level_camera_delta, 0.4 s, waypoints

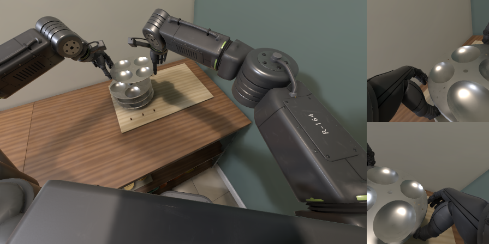R -116 334 500, -17 99 -2, -8 1 100, 61, tips 13 2 105, 18 75 105, 3 76 105, -10 76 102, -23 77 91. L -297 335 471, 17 98 5, 25 0 -97, 59, tips 10 -4 104, 18 -77 105, 6 -75 105, -8 -34 53, -18 -33 48. Base. Camera 502, 0 83 55, 100 0 0

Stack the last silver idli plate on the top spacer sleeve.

R464515495500489501483t501505500i500497500m500498500r500500500l500500500 L471514477499489500499t502500500i501503500m500500500r500500500l500500500 B500500500
